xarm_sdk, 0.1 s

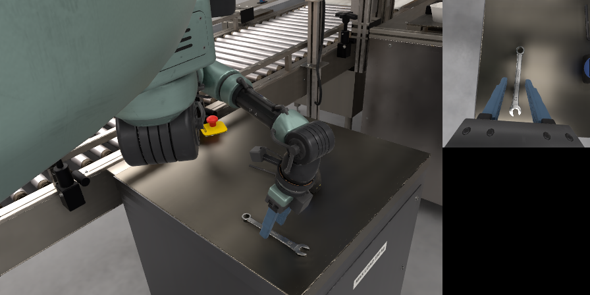R 272 -6 872, 0 35 -94, 100 0 0, 40. Camera -175 -388 1420, 56 65 -51, 71 -70 -10
arm.set_servo_cartesian([271.9, -6.3, 871.9, -179.7, -20.2, 89.7])
arm.set_gripper_position(426)

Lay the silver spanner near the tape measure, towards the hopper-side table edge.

arm.set_servo_cartesian([272.6, -7.2, 870.2, -179.7, -20.2, 89.6])
